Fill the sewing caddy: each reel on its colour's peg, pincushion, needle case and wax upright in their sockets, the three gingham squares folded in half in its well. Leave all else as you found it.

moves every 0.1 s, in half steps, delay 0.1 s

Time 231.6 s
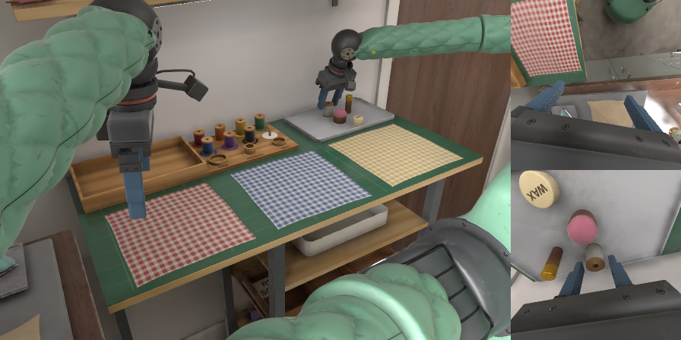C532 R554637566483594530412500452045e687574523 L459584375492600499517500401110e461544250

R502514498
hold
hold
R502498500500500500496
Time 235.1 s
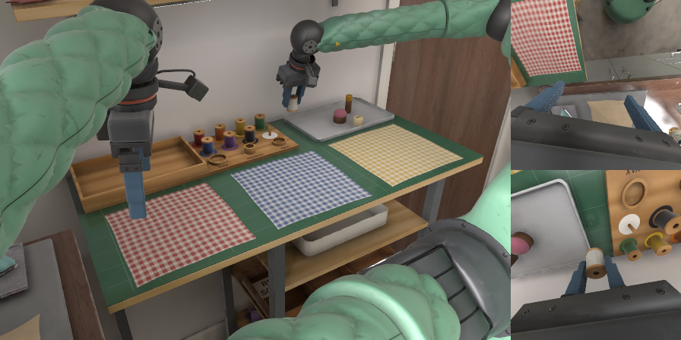C532 R522624542484594530412500452031e659563525 L459584375492600499517500401110e461544250

R440498449
R448500456
R465504471
R480510482e466502499
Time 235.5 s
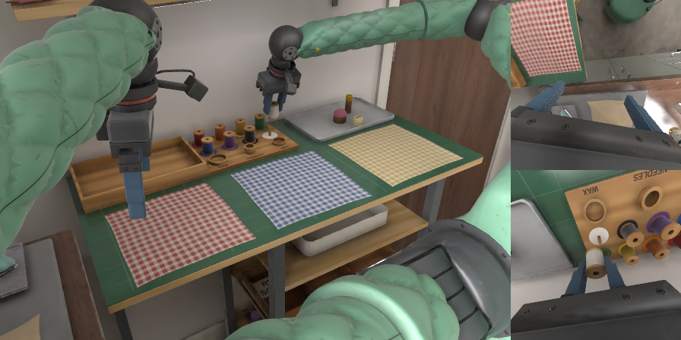C532 R509624532484594530412500452031e645562524 L459584375492600499517500401110e461544250

R493514491
R500512498
R502508500
hold
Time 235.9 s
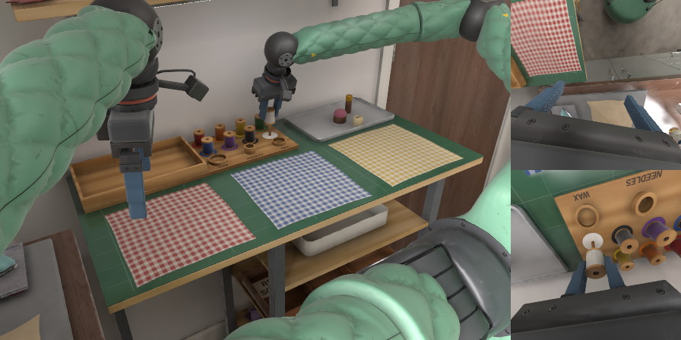C532 R507628531483594530412500452031e642562524 L459584375492600499517500401110e461543250

hold
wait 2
R504498500
R504504500
R504508500
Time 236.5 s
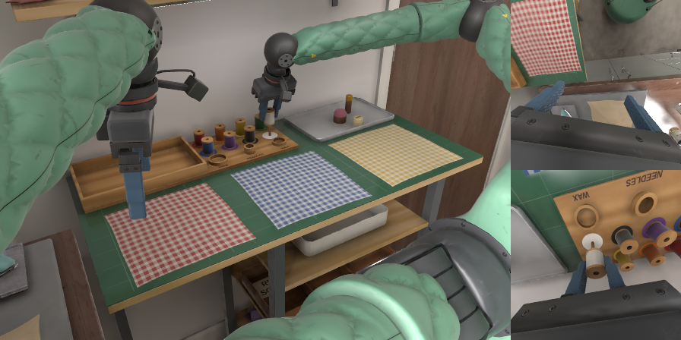C532 R507628531483594530412500452031e642562524 L459584375492600499517500401110e461543250

R504510500
R504508500
R504508498
R502508498
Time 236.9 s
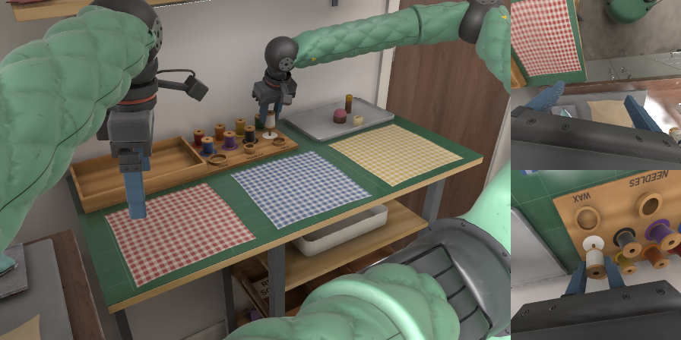C532 R507630531483594530412500452031e642564525 L459584375492600499517500401110e461543250

R502508500
R502508500
R504508498
R504508498
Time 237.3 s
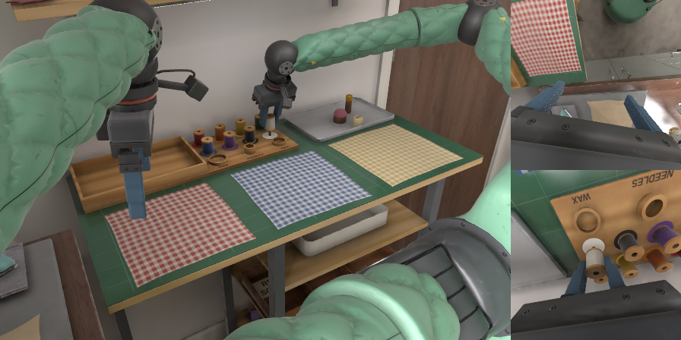C532 R507633531483594530412500452031e641565525 L459584375492600499517500401110e461543250

R504508500
R502508500
R502508500
R504508500
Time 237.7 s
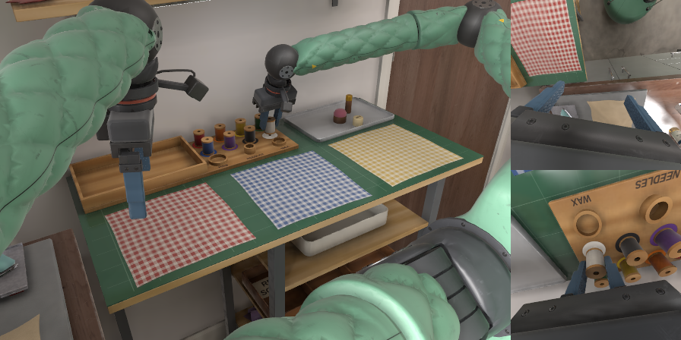C532 R507635531483594530412500452031e641566525 L459584375492600499517500401110e461543250

R504508498
R502508498
hold
hold
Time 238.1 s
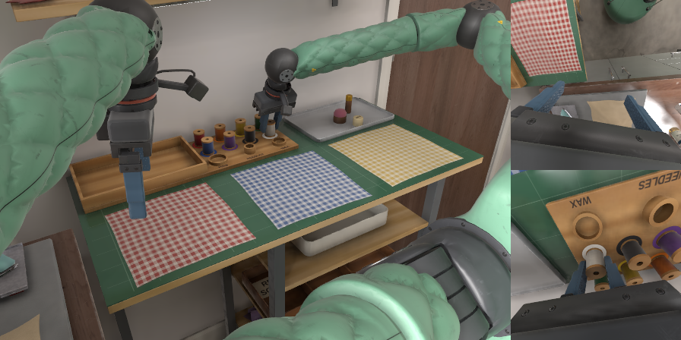C532 R507638531483594530412500452031e641567526 L459584375492600499517500401110e461543250

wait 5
R502498498500500500511
hold
hold
hold
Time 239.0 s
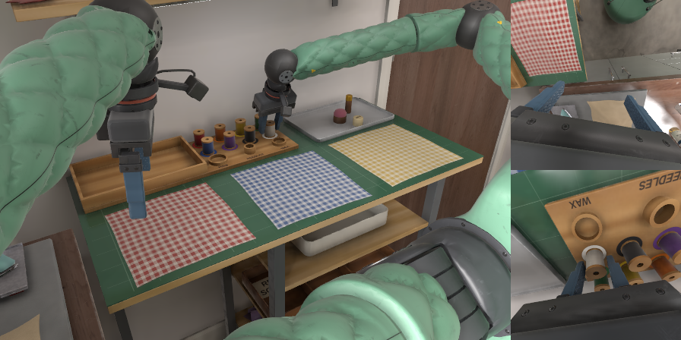C532 R507638530483594530412500452042e641567526 L459584375492600499517500401110e461543250

R504496500
R504496500
hold
hold
R502486500
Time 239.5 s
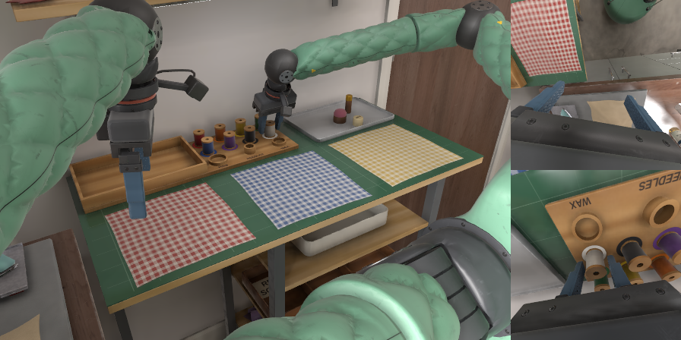C532 R507638530483594530412500452042e641567526 L459584375492600499517500401110e461543250

R502472500
R504456500
R510446501e501476492
R527448510498500500500
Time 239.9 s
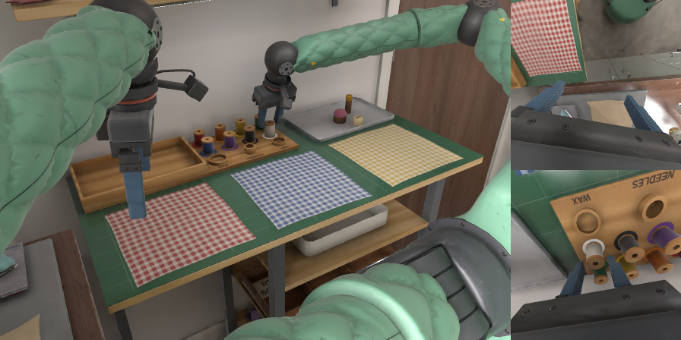C532 R507632530483594530412500452042e641565525 L459584375492600499517500401110e461543250

R550456518496500498503
R571476528496500496500
R585490537494500497506
R589498539492502497500
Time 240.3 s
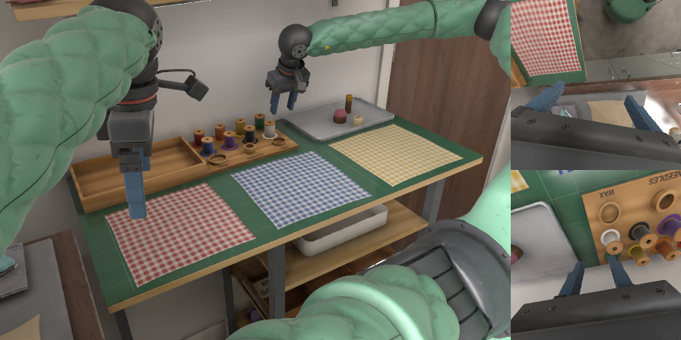C532 R519624535485595527412500452048e651562525 L459584375492600499517500401110e461543250

R591500539494502497500e570510500
R589500537494500495500
R587496535494500495504
R589498537494500495500
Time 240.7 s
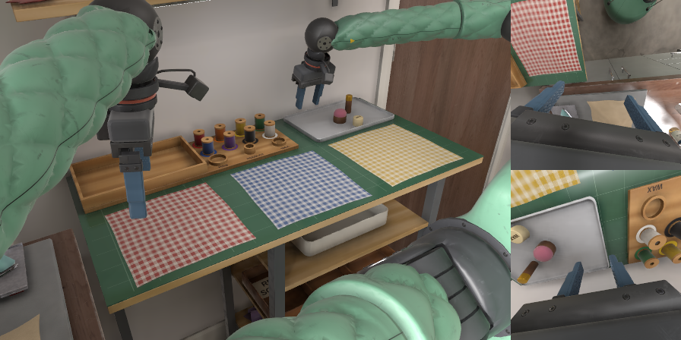C532 R538625543488597522412500452052e669564524 L459584375492600499517500401110e461544250

R591500539494500497500
R585502535492500497500e561514491
R575506530494502497500
R552520520496502496500
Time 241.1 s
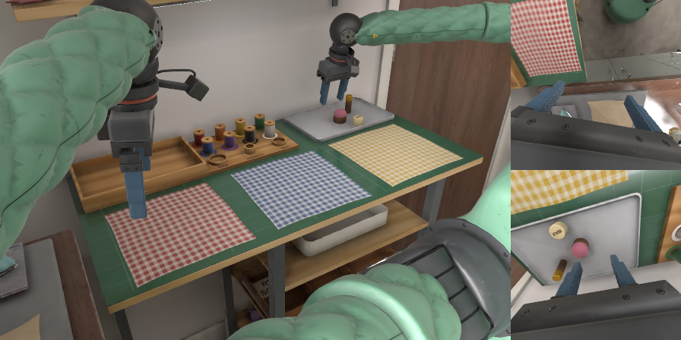C532 R556625551490598517412499452052e685568522 L459584375492600499517500401110e461544250

R531536511498500498503
R515542507
R506544502
R504536500
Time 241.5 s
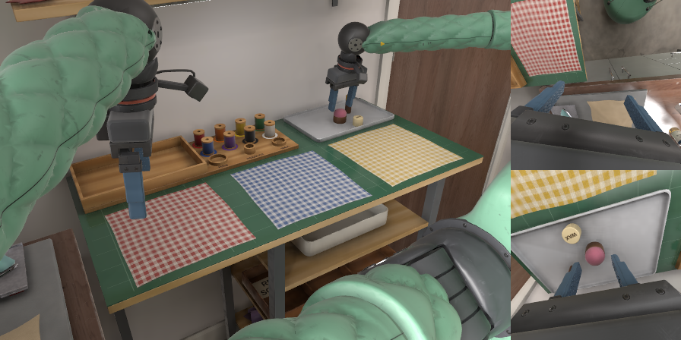C532 R562634553491598515412500452055e691572522 L459584375492600499517500401110e461544250

R504530500
R502520500
R502512498
hold
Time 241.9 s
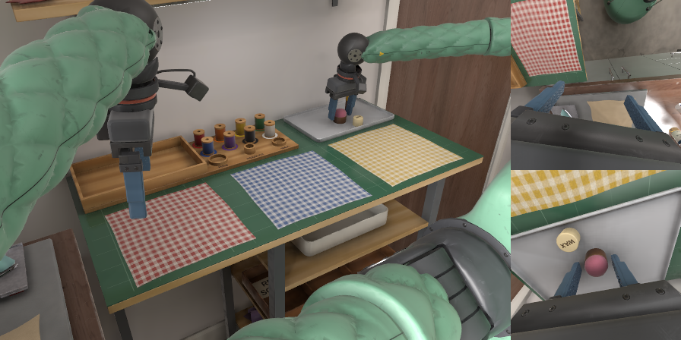C532 R562640554491598516412500453055e691576522 L459584375492600499517500401110e461544250

R504500500
R502498500500500500496
hold
hold
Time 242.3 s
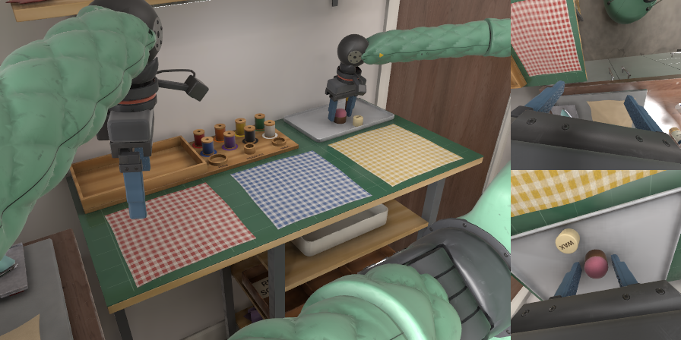C532 R562640553492598516412500453053e691576522 L459584375492600499517500401110e461544250

R504498500500500500496
Re494494500
R504498500500500500496
R502496498
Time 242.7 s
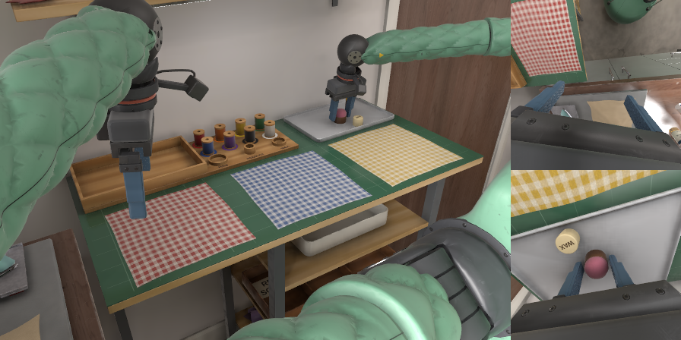C532 R562641554492598516412500453043e691575522 L459584375492600499517500401110e461544250

R502496498500500500496
hold
R502498500500500500496
hold
